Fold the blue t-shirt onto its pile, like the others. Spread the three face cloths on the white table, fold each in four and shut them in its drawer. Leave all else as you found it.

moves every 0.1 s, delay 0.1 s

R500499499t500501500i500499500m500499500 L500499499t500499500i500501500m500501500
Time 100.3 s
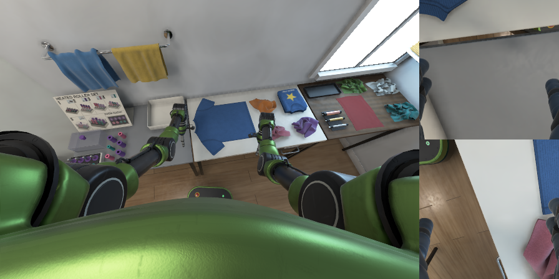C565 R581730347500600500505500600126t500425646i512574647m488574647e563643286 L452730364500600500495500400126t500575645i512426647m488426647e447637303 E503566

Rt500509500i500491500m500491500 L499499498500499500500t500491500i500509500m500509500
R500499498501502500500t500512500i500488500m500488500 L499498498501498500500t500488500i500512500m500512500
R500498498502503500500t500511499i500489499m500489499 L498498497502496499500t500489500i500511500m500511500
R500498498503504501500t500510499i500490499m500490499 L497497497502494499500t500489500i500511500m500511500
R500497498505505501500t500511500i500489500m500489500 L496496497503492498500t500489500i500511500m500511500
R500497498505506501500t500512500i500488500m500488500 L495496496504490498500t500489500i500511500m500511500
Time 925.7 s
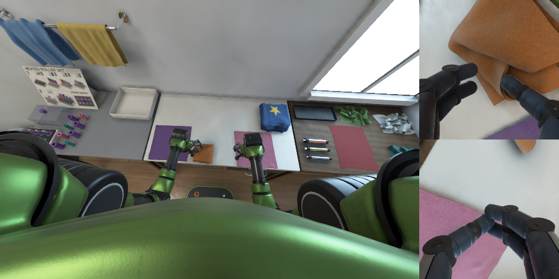C565 R540707327470588536443453568000t500497644i512504646m488504646e555651233 L478720337554582520432556453026t500522645i512479646m488479647e443652250 E503566

R458506490500480498500 L506497499497504496500
R454507490501479498500 L506498499497504496500
R452508490501478498500 L506497500498504496500
R450509491501478498500 L505498500498504496500
R451509492501478498500 L504499500498504497500
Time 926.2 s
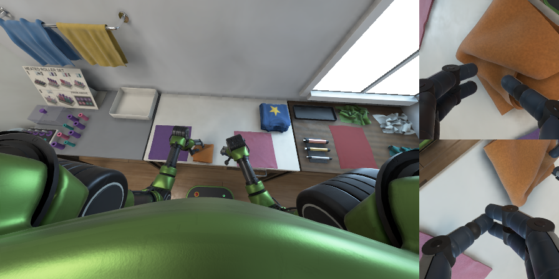C565 R520711323463589526423455545000t500496644i512504646m488505646e558651235 L481719336560579513433559455026t500522645i512479646m488479647e444652253 E503566

R454510492501478498500 L503499500498504497500
R459510493501479499500 L503500500499503498500
R467511494501479499500 L502501499499502498500
R474511495501480499500 L502502499
R482513496501485499500m500499500 L501503499
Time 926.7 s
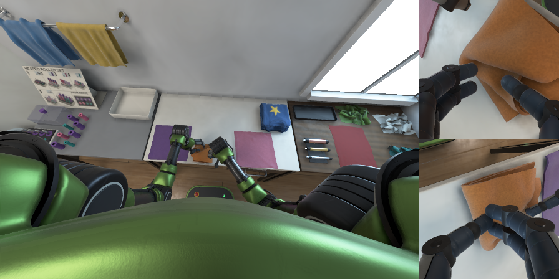C565 R501716320460590514411458516000t500496644i512504646m488505646e557652243 L483719336564577508433560457026t500522645i512479646m488479647e444652256 E503566

R488514497501492499500 L501504499
R493514498 L501505499
R495515497 L501506499
R497514498 L501506499
R498513499 L501505499
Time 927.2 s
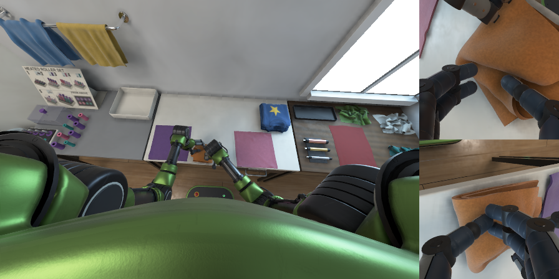C565 R496722319460591511409459506000t500496644i512504646m488504646e555652246 L483722336564576507433560457026t500522645i512479646m488479647e444652256 E503566

R499511499 L501504499
R499510499t500505498i500496498m500496498 L500504499
R499507499t500514493i500489495m500489495 L500503499
R500505499t500521487i500482491m500482491 L500502499
R500503499t500520487i500483491m500483491
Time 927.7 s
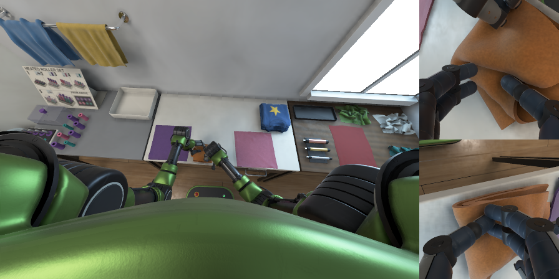C565 R495727319459591511409459507000t500498643i512503646m488503646e554652247 L483724336564576507433560457026t500522645i512479646m488479647e444652257 E503566

hold
Rm500484491
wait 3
R501500499
hold
R502500499
hold
hold
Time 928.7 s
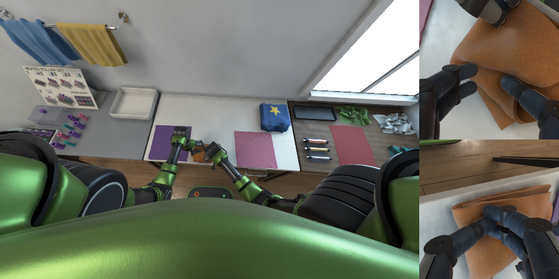C565 R496728319459591511409459507000t500500642i512502645m488502645e554652247 L483724336564576507433560457026t500522645i512479646m488479647e444652257 E503566

hold
L499500501
L499500502
L497500504
L497500506
L496500507
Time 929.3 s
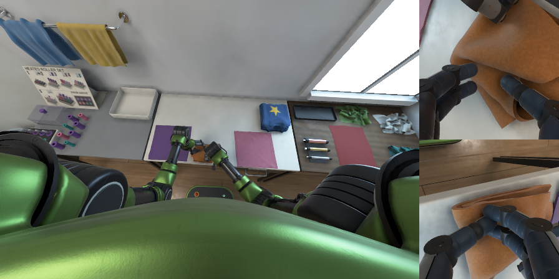C565 R496728319459591511409459507000t500500642i512502645m488502645e554652247 L483724338564576507433560457026t500522645i512479646m488479647e444652258 E503566

L497500508
L497499507501500502500
L498499507501501503500
L498499506501501504500
L499500507501501503500
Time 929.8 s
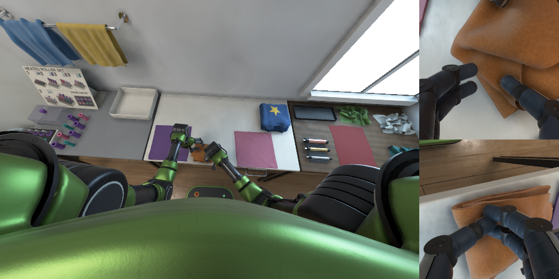C565 R496728319459591511409459507000t500500642i512502645m488502645e554652247 L481724341562578508431559458026t500522645i512479646m488479647e445652261 E503566

L499500506501501503500
L499500505500501503500
L499500504500501503500
hold
L500499501
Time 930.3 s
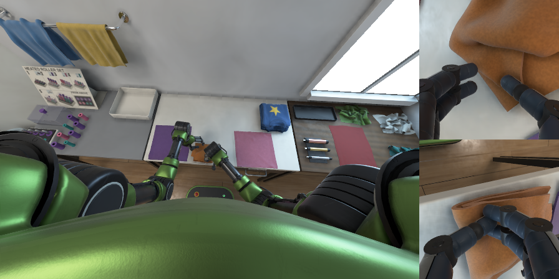C565 R496728319459591511409459507000t500500642i512502645m488502645e554652247 L481725344559580507428556459026t500522645i512479646m488479647e446651264 E503566

hold
hold
L500498499
L500495499
L500492499
L499489499
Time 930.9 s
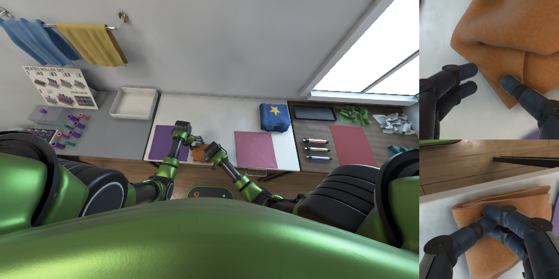C565 R496728319459591511409459507000t500500642i512502645m488502645e554652247 L481723344559581507428556459026t500522645i512479646m488479647e446651264 E503566

L498489499
L497490498501501501500
L494493496504504502500
L491496495506507502500
L486498493508509503500
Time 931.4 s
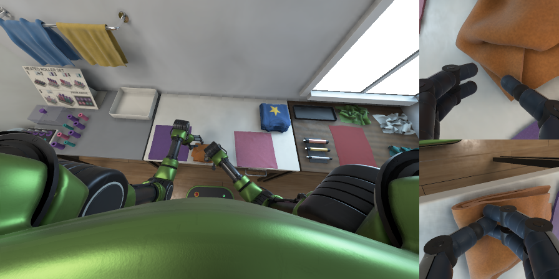C565 R496728318459591511409459507000t500500642i512502645m488502645e554652247 L479719343558581508426556463026t500522645i512479646m488479647e445651262 E503566

L483499493509510503500
L482499492509510503500
L483500493509509503500
L486502494506506502500
L489505495
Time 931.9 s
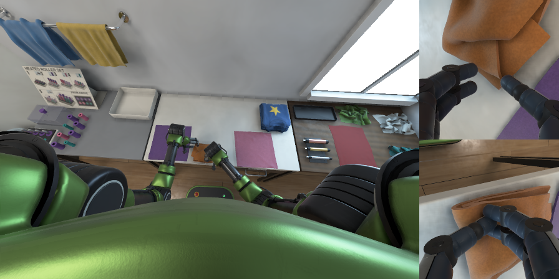C565 R496728319459591511409459507000t500500642i512502645m488502645e554652247 L471719341555583510419556481026t500522645i512479646m488479647e444652254 E503566

L491509497501501501500
L493511498
L496510498
L498507498
hold
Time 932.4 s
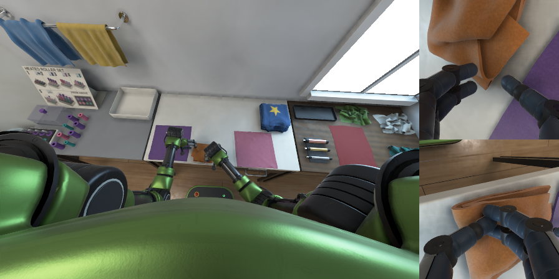C565 R496728319459591511409459507000t500500642i512502645m488502645e554652247 L468724340555583510419556484026t500522645i512479646m488479647e444652252 E503566

L499501499
hold
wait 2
L502499500
L503500500
L505500500
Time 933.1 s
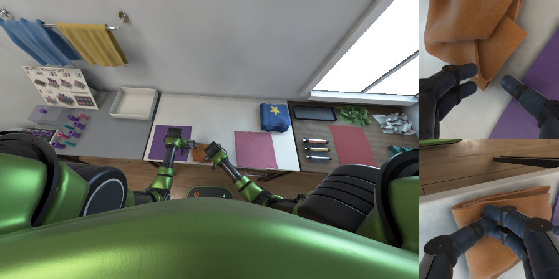C565 R496728319459591511409459507000t500500642i512502645m488502645e554652247 L468724340555583510419556484026t500522645i512479646m488479647e444652252 E503566

L507500500
L508500500
L509500501
L509501501
L510501501
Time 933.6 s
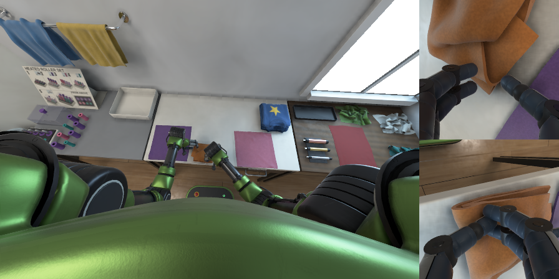C565 R496728319459591511409459507000t500500642i512502645m488502645e554652247 L471725340555583510418556484026t500522645i512479646m488479647e444652253 E503566

L510501501
L510500501
L510500501
L510500501
L509499501
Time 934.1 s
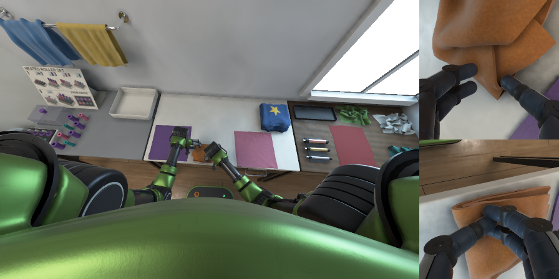C565 R496728319459591511409459507000t500500642i512502645m488502645e554652247 L475725341555583510418556484026t500522645i512479646m488479647e444652255 E503566

L509499501
L509499501
L508500501
L506499500
L505499500
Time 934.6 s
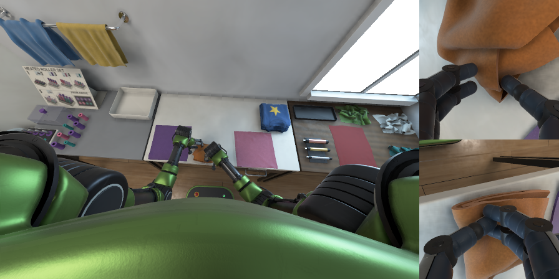C565 R496728319459591511409459507000t500500642i512502645m488502645e554652247 L479725342555583510418556484026t500522645i512479646m488479647e444652256 E503566

hold
hold
hold
L499500499t500496500i500504500m500504500
Lt500495500i500505500m500505500
L498501498t500495500m500505500
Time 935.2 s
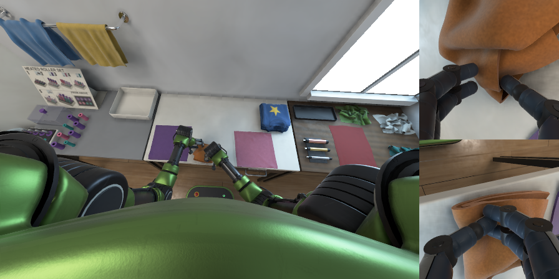C565 R496728319459591511409459507000t500500642i512502645m488502645e554652247 L480725342555583510419556484022t500520646i512481646m488481647e445652257 E503566

R500501499 L498501498t500495500i500505500m500505500
L497501498t500495500i500505500m500505500
L497501498t500495500i500505500m500505500
R500501500 L497501498t500495500i500505500m500505500
L498501498t500495500i500505500m500505500
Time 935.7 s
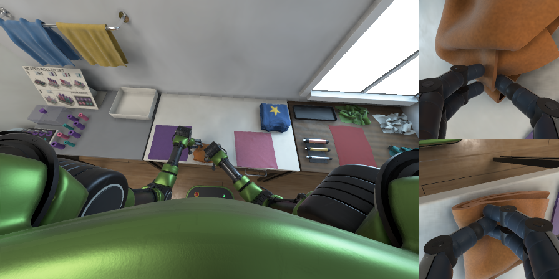C565 R496728319459591511409459507000t500500642i512502645m488502645e554652247 L479726342555583510419556484008t500513646i512487647m488488647e444652256 E503566

L498501498t500495500i500505500m500505500
L498501499t500494500i500506500m500506500
Lt500494500i500506500m500506500
Lt500493499i500507499m500507499
Lt500498499i500509499m500507499
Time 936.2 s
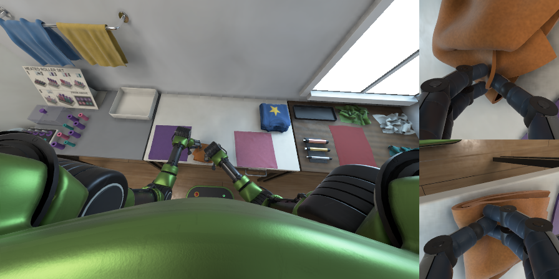C565 R496728319459591511409459507000t500500642i512502645m488502645e554652247 L478726341555583510419556484000t500509647i512491649m488493648e444652256 E503566

L500499499t500490495i500509496m500508496
Lt500480490i500516492m500515492
Lt500471483i500522487m500521488
Lt500470482i500524487m500523488
hold
Lt500471483
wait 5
L498499499
L496498499
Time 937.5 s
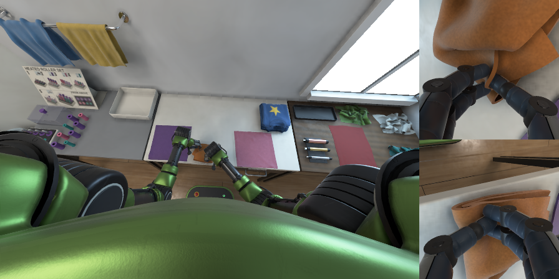C565 R496728319459591511409459507000t500500642i512502645m488502645e554652247 L478726341555583510419556484000t500508646i512492648m488496647e444652256 E503566

R500500499 L495497499
L494497499
L493496499
L493496499
L493496499
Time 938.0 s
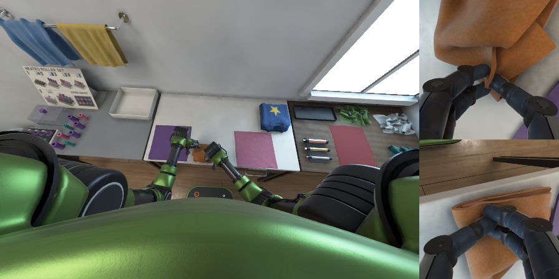C565 R496728319459591511409459507000t500500642i512502645m488502645e554652247 L475725341555583510419556484000t500508646i512492648m488496647e444652255 E503566

L495497499
L497498499
hold
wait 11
L501499499t500475485i500521489m500518490
L502499500t500489493i500509494m500506495
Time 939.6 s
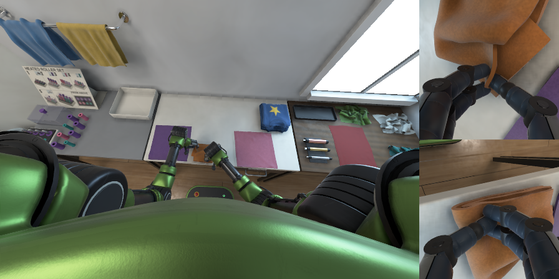C565 R496728319459591511409459507000t500500642i512502645m488502645e554652247 L473724341555583510419556484000t500508646i512492648m488496647e444652254 E503566

L503498500t500506498i500494498m500491499
L504498500t500512500i500489499m500486500
L504498500t500514501i500488500m500485501
L504498500t500509501i500492501m500490501
L504498500t500503500i500497500m500497500
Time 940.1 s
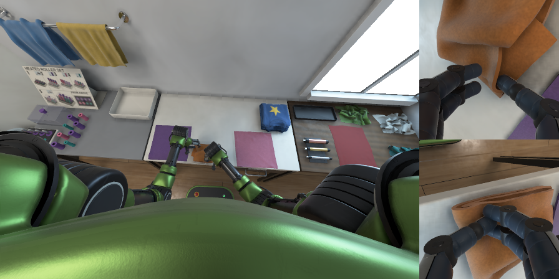C565 R496728319459591511409459507000t500500642i512502645m488502645e554652247 L475724341555583510419556484020t500519646i512482646m488482647e444652255 E503566

L503498500
L502498500t500499500i500501500
hold
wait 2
L501500499
L503500499
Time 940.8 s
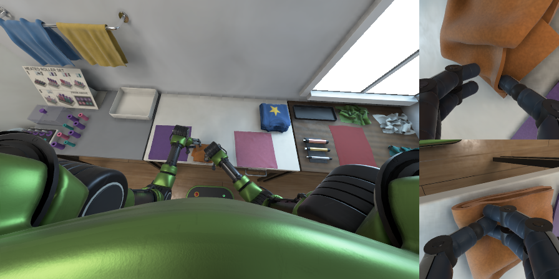C565 R496728319459591511409459507000t500500642i512502645m488502645e554652247 L476723342555583510419556484022t500520646i512482647m488481647e444652255 E503566

L504500500
L506499500
L506499500
L506500500
L506500500
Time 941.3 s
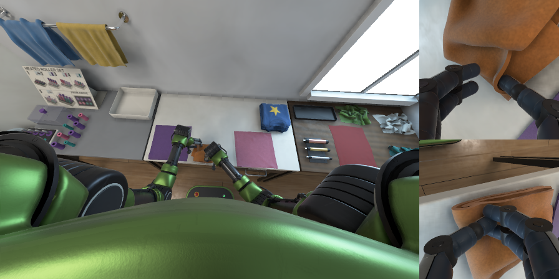C565 R496728319459591511409459507000t500500642i512502645m488502645e554652247 L478723342555583510419556484022t500520646i512482647m488481647e444652256 E503566

L506500500
L505500500
L504500500
hold
hold
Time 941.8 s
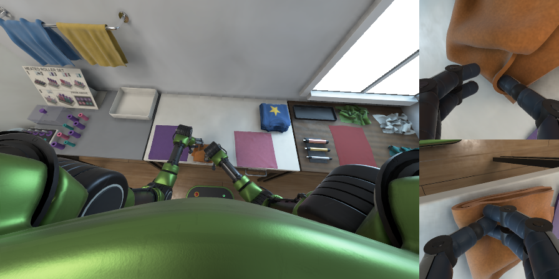C565 R496728319459591511409459507000t500500642i512502645m488502645e554652247 L480723342555583510419556484022t500520646i512482647m488481647e444652257 E503566

hold
L500500498t500495500i500504500m500505500
L499501498i500505500m500506500
L498501497t500494500i500505500m500506500
L498502497t500494500i500505500m500506500
L498502496t500494500i500505500m500506500
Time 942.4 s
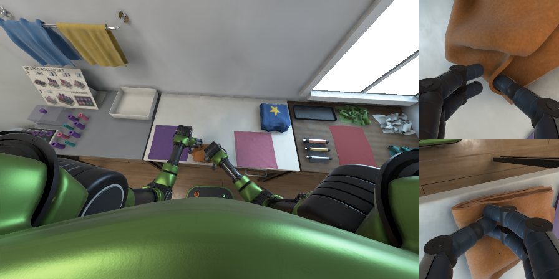C565 R496728319459591511409459507000t500500642i512502645m488502645e554652247 L480724342555583510419556484011t500514646i512486647m488486647e444652256 E503566

L498502496t500494500i500505500m500506500
L497502496t500494500i500505500m500506500
L497501497t500494500i500506500m500506500
L498501497t500494500i500506500m500506500
L498501497t500495499i500507499m500508499
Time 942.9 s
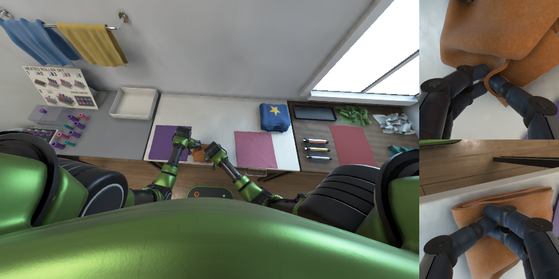C565 R496728319459591511409459507000t500500642i512502645m488502645e554652247 L479725341555583510419556484000t500508647i512492648m488492648e444652255 E503566

Li500503499m500505498
Lt500485493i500511495m500513494
Lt500476487i500518491m500519490
Lt500471482i500523488m500524487
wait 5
L499499501500501500500
L498497502500502500500
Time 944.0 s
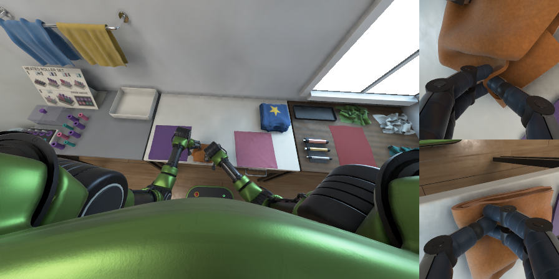C565 R496728319459591511409459507000t500500642i512502645m488502645e554652247 L478725340555583510419556484000t500505646i512496647m488495648e444652254 E503566

L495495504500503500500
L494494506500505500500
L493494508500506500500
L494495509500507500500
L495497509500507500500
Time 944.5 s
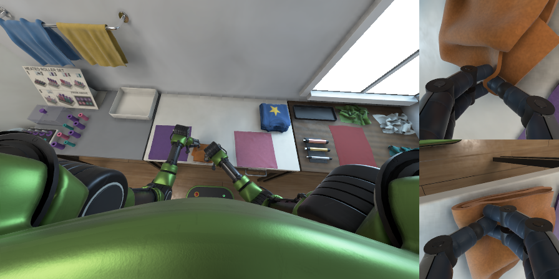C565 R496728319459591511409459507000t500500642i512502645m488502645e554652247 L476724342555583507418556488000t500505646i512496647m488495648e444652257 E503566

L496498509501507500500
L497499508500506500500
L497500508500506500500
L498500509500506500500
L498501508500507500500
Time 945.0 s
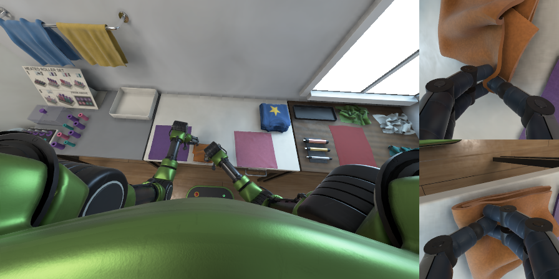C565 R496728319459591511409459507000t500500642i512502645m488502645e554652247 L474723347556583501417556497000t500505646i512496647m488495648e445651262 E503566

L499500507501507500500
L499501507501506500500
L500501505500505500500
L500501504
L500500502500502501500
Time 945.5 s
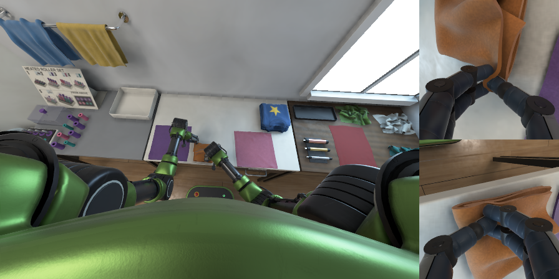C565 R496728319459591511409459507000t500500642i512502645m488502645e554652247 L474724350556583496417556505000t500505646i512496647m488495648e446651267 E503566

hold
hold
hold
L501499499t500477486i500517491m500520489
L503498499t500493494i500503496m500506495
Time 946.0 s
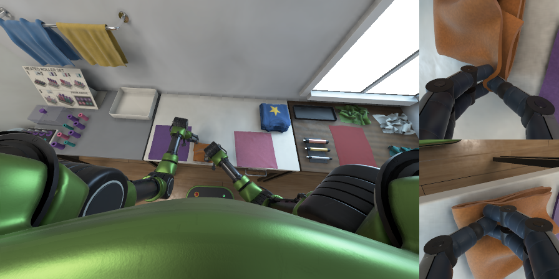C565 R496728319459591511409459507000t500500642i512502645m488502645e554652247 L474724350555583495417556507000t500505646i512496647m488495648e446651268 E503566

L504497499t500511499i500488500m500490499
L505497499t500515500i500487500m500485499
L505497499t500519501i500483501m500483500
R500500499 L505497499m500490500
L504497499t500505500i500495500m500496500
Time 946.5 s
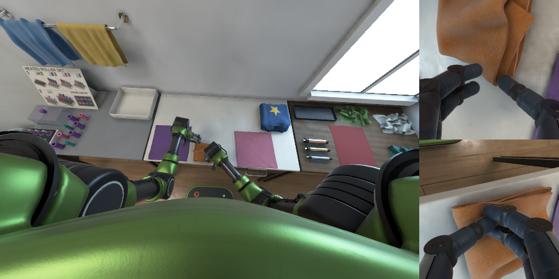C565 R496728319459591511409459507000t500500642i512502645m488502645e554652247 L476723350555583495417555507023t500521645i512482646m488480646e446651268 E503566

L504498499t500499500
Lt500498500m500501500
L502499499
hold
hold
hold
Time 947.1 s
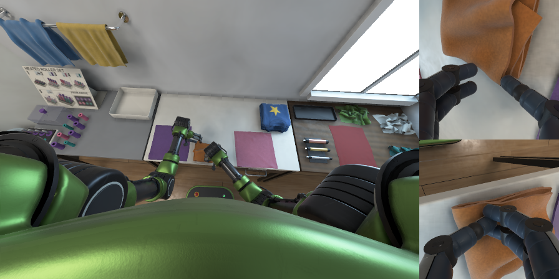C565 R496728319459591511409459507000t500500642i512502645m488502645e554652247 L477723350555583495417556507026t500522645i512479646m488479646e446651268 E503566

R500498499 L499500499
R500495499 L497500499
R501492499 L495500500
R501489499 L493499500
R502486499 L492499500
R502484499 L491499500
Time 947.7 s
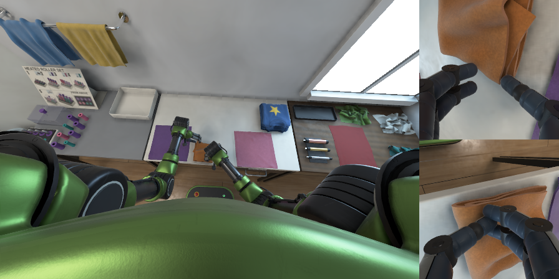C565 R496725318459591511409459507000t500500642i512502645m488502645e554652246 L475723350555583495417556507026t500522645i512479646m488479646e446651268 E503566

R504484500500503501500 L490499500
R506485500499506501500 L490499500
R510486500498511501500 L491499499500497499500
R514486501498514501500 L491499497500495499500
R519486502498515501500 L490497495500493499500
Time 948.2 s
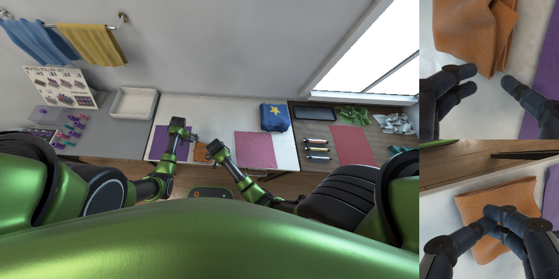C565 R499719319459590513411458516000t500500642i512502645m488502645e556652245 L471722351556583496417556505026t500522645i512479646m488479646e445651268 E503566

R524486504498515502500t500513493i500488494m500489494 L490495494499493499500
R529487505498516502500t500507497i500494497m500494497 L491493493499492499500
R532488506498516501500t500501500i500499500m500499500 L491493491499492498500
R533489507498515501500t500497501i500502501m500502501 L492493490500492498500
R532490506499513501500 L492493490500493499500
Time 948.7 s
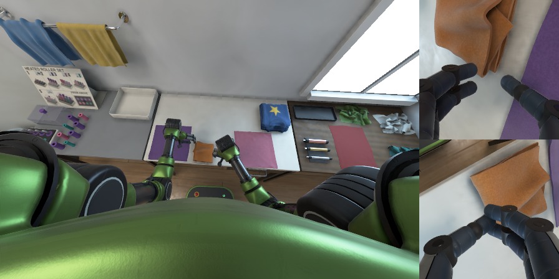C565 R511713321461590520419456538000t500498644i512503646m488503646e557652240 L466720348558581502419558495026t500522645i512479646m488479646e444651263 E503566

R526492504499510501500t500498500i500501500 L494494491499495500500
R519494503499507500500 L496495494499497500500
R511497502
hold
hold
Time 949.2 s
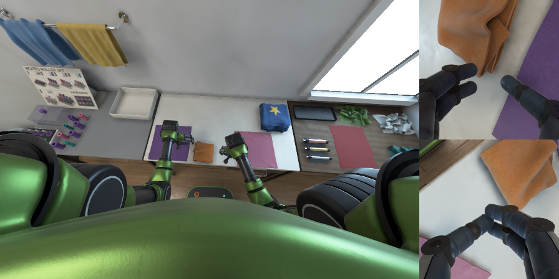C565 R521710324463590523424456549000t500496643i512504646m488504646e557651238 L464718345558581505420558489026t500522645i512479646m488479646e444652259 E503566

hold
R499500499500502501500m500501500 L499499497
R498500499500504502500t500491501i500508501m500509501 L499500495500499501500
R498501500499506503500t500478502i500517501m500517501 L499500492500498503500
R497502501499508503500t500469502i500530501m500530501 L499501490500498505500
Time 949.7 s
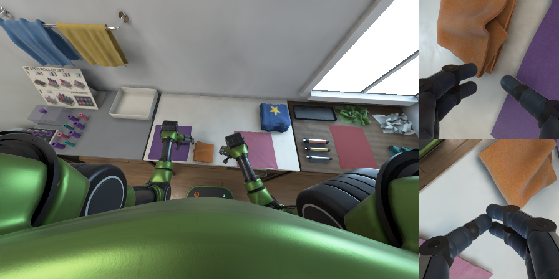C565 R520710324463590524427455551000t500492644i512508646m488508647e557651238 L464718344558582505419558488026t500522645i512479646m488479646e444652258 E503566

R496503501499510505500t500475500i500525500m500523500 L499501488500498506500
R495503501499512506500t500486500m500516500 L499502486499498507500
R494504501498514507500 L500503484499498508500
R492504502498516508500t500499500i500502500 L500504484499497509500
R491504503498518508500 L500505484499497510500
